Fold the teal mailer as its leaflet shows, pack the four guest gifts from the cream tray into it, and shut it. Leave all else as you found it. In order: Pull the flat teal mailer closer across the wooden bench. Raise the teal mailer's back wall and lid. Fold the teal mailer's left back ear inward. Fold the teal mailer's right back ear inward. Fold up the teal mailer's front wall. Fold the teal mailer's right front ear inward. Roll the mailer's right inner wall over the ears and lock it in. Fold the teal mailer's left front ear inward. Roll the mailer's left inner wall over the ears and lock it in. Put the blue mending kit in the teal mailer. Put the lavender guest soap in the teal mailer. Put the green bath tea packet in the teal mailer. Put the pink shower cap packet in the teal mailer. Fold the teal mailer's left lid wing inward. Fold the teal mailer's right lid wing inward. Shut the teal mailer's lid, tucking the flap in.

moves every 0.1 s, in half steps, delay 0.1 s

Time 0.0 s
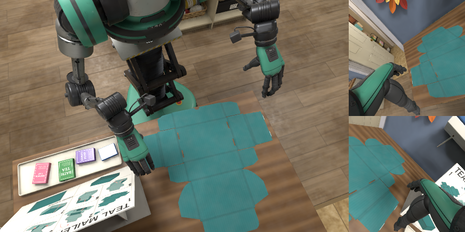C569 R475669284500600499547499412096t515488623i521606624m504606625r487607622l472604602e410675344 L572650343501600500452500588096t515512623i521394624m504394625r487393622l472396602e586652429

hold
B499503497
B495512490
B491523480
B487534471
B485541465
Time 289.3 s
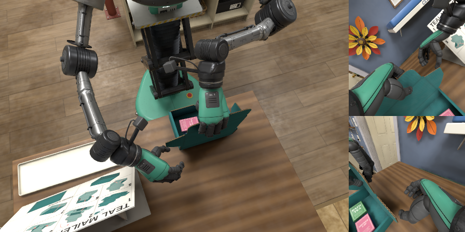C569 R500657278546581537562500422046t515516624i521577626m504577625r488578621l473580609e424637352 L523641298502599485490515598004t515463624i521443626m504444626r488444622l472442609e581620385

R506506504503500496500 Lt500495500i500506500m500505500r500505500l500504500
R504506503503498496500 Lt500493498i500505498m500502499r500506500l500505500
R502506504503498496500 Lt502480491i499512494m500504497
R502504504503500496500t500498500i500502500m500503500r500502500l500502500 L500502500t504468483i498518491m500507495
R499502507503500496500t500497500i500503500r500503500l500503500 L500506500t504465481i498519490
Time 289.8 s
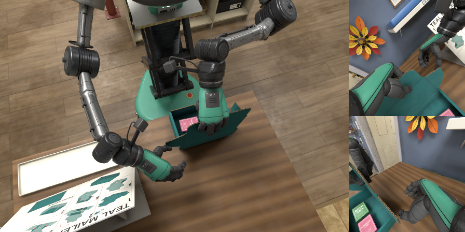C569 R502659279548578539563500422046t515516624i521577626m504577625r488578621l473580609e425638352 L523641298502599485490515598000t516460624i521446626m504449625r488451622l472449609e581620385

R496502515505500496500 L500508500i497522489m501509495r501505497l500502500
R494504529507498492500 L501508502r501506497
R495504542510496489500 L501508502t502468483
R501506548513498485500 L502508499500498500500i498523489
R507506548514498482500t501498501 L502508499
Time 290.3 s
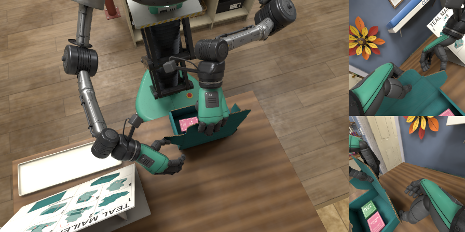C569 R501659286553573544564500423049t514516624i521580626m504580625r488581621l473583609e423641355 L523641298501599485490515598000t516458623i521446626m504449624r488451622l472451609e581620385

R517508545517498479500t502496501
R524508537518496478500
R520506524515498484500t502495500
Rt503495500
hold
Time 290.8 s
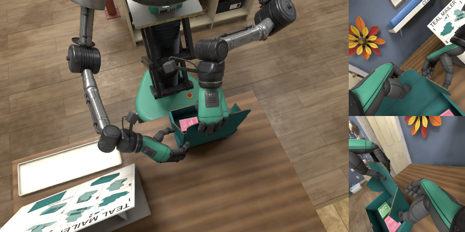C569 R505660295562558553565500424052t514513624i521580626m504580625r488581621l473583609e422647361 L523641298501599484490516598000t516459623i521446626m504449624r487451622l472451609e581621385

hold
Rt503499500
R509502505506498493500t501505500i500496500m500497500r500496500l499496500
R519506513516496482500t501509500i499495500m500498500
R527510516522500476500t502519498i499491499m500495499r500495500l500495500
R528508513518508483500t503531493i499485497m500492498
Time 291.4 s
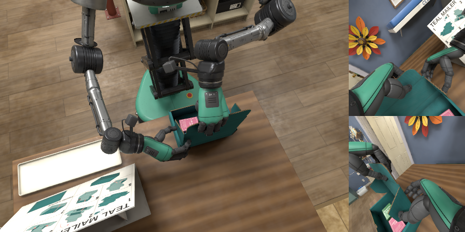C569 R507661297565549558567500426048t514515624i521576626m504578625r488577621l472579609e424648362 L523641298501599484490516598000t516458623i521446626m504449624r487451622l472451609e581621385

R525504510509518491500t503529492i500486497m500491498r500494500l500494500 Lt501469483r501506497
R522502509503530496500t502520494i500488497
R520500510502532499500t501509498i500487498m500495500
R518500509500526500500i500486497m500494500r500493500l500493500
R519500507500518500500t501506499i500486497m500494500r500493500l500493500
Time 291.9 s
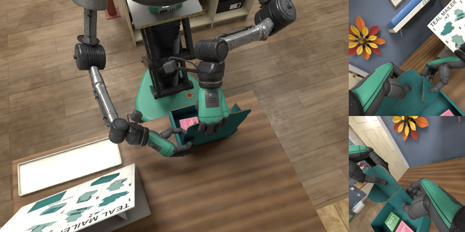C569 R512661298578541547551501414013t515539620i520566624m504568623r488571621l472573609e424653370 L523641298502599485490515598000t516459623i521446626m504449624r487452622l472451609e581621385

R519500507500516500500t501509498i500486497m500494500r500493500l500493500
R519500507500514500500t501510497i500487497m500495499r500495500l500495500
R516500506501514502500t501511496i500487496m501495499r500496500l500496500
R515500504501512502500t502511496i500485495m501494498r500496500l500496500
R515500504501510502500t502513495r500496500l500497500
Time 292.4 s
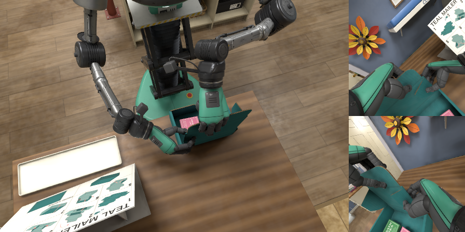C569 R515661297584541535538502407002t515543620i520559623m504560623r488562621l472564609e422656374 L523641298502599485489515598000t515459623i521446626m504449624r487452622l472451609e581620385

R517500503500508500500t503515494i500485495m500495499l500497500
R516500501500506500500t503518493i500485495m500494499r500497500l500497500
R516500501500504500500t504520491i500484494m500494498r500495498 Lt502468484m500509496r502507497
R516500501501504502500t504522490m500493497l500498500
hold
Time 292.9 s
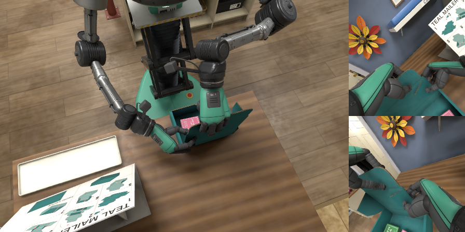C569 R516661297586542529531502405001t514541621i522556624m504558623r488558621l472559609e422657376 L524641298502599485489516598000t515459623i521446626m504449625r487452622l472451609e582620385

hold
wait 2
R514504502
R514510502
R512512503
R513512505
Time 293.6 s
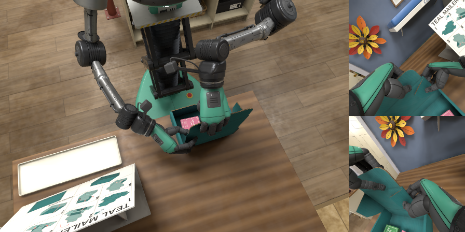C569 R516661296586542528530502405001t515541621i523556623m504557623r487558621l472558609e422657376 L524641298502599484489516598000t514459624i521446626m503449625r488452622l472451609e582620385

Rt504525488i497487495m500494498l500499500
hold
hold
R510512502 L495506498
R505514502 L497504499
R503516501
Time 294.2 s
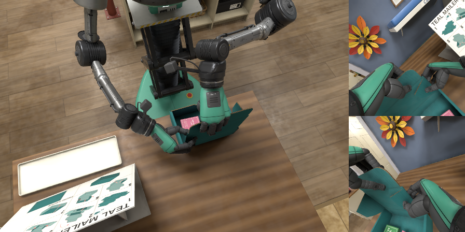C569 R516661297586542528530502405001t514541621i520557624m504558624r487558621l472558609e422657376 L524641298502599484489516598000t514459624i521446626m503449625r488452622l472451609e582620385

R501516502 L500502500t502476489i499518492m501507496r501505497
Rt504524488i500485494 Lt500491497i500506498m501502499r500502499
Lt500501500i501500500m500499500r500499500l500499500
R502514499 Lt500501500i502499500m500499500r500499500l500498500
Lt500502500i500498500m500498500r500498500l500497500
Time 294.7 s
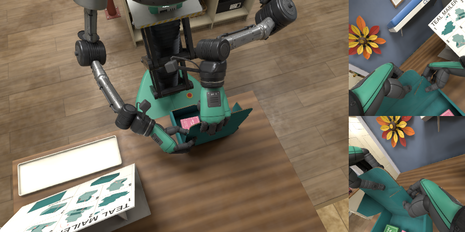C569 R516661297587541528531501405001t515542621i521557624m504558624r487558621l472558609e422657377 L524641298502599485489515598000t515460624i520445626m503448625r487451622l472451609e582620385

Lt500502500i500498500m500498500r500498500l500497500
Lt500506500i500494500m500493500r500497499l500493500
Lt500511500i500489499m500490500r501486500l499485500
Lt500509500i500490498m500490500r501488500l500487500
Li500495499m501494500r500492499
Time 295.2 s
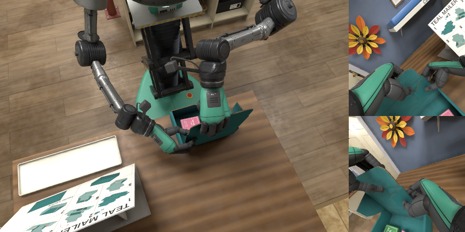C569 R516661296587541529531501405001t516542621i521557624m504558624r487558621l472558609e422657376 L524642298502599485489515598012t515466624i521438626m503441625r487445622l472442609e582621385

Li501500500r500495500l500496500
Ll500498500
Li500502500
hold
hold
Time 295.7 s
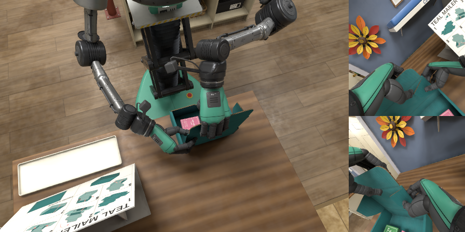C569 R516661296587541528531502405001t516542621i521557624m504558624r487558621l472558609e422657376 L524641298502599485489515598022t515472624i521435625m504435625r488434622l472432609e582621385

Rt502523489i499484493
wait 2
L502496499t500503500i500497500m500496500r500497500l500496500
L502484499t500507500i500493500m500493500r500493500l500493500
L504466500502496499500
L509438500502492499500l500496500
L513420499503486501500i500498500m500498500l500498500
L515430495507484501500t500505500i500495500m500494500r500495500l500494500
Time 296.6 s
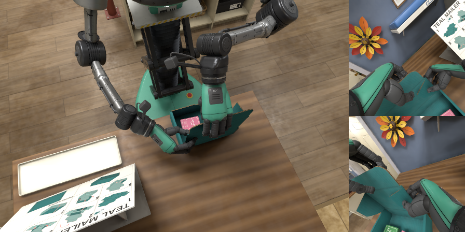C569 R516661296587541528531502405001t516542621i522557624m504558624r487558621l472558609e422657376 L525635299502599486487515598035t515478624i521428625m504428625r488428622l473426609e581618384

L518458487514484502500i500495500m500495500l500495500
L526486466529484506500
L531500443543484511500
L527512441545488512500t500503500i500498500m500497500r500497500l500498500
L520520458532492507500i500498500
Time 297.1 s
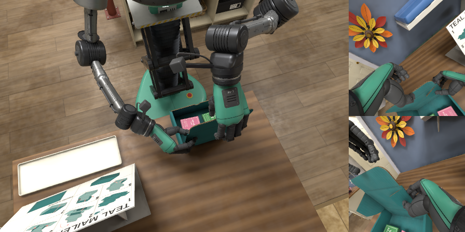C569 R516661296587541528530502405001t516542621i522557624m504558624r487558621l472558609e422657376 L530625294499600504473495596045t515483624i521423625m504423625r488423622l473420609e573608377

L512532474517496503500m500498500l500498500
Rt500523488i498483492m501492496r501496499 L507540488505498502500
L505542496
L502526499
L499510498
